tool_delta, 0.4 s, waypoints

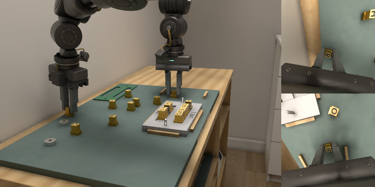R 104 265 934, 0 100 0, -93 0 37, 23. L -212 264 787, -7 99 8, 82 10 -57, 23. Base. Camera 307, -1 28 96, 100 3 0

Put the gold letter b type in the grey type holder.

R499500501500500500477 L500500501500500500477 B500500500
